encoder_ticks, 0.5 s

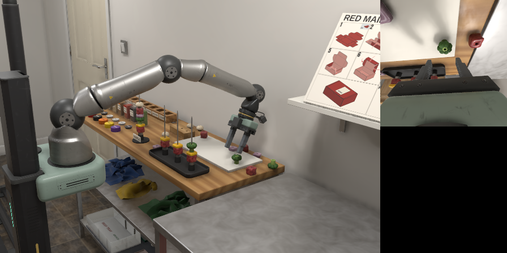R joints 22 62 6 53 -13 91 -16, 598 -233 960, -44 0 -90, 0 -100 0, 60. Torso joints 578. Base. Camera -403 -1340 1532, 55 77 -31, 81 -58 0
2299,2752,2111,2646,1905,3081,1872,60,578,0,0,2048

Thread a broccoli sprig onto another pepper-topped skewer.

2295,2786,2110,2581,1902,3102,1860,60,578,0,0,2048
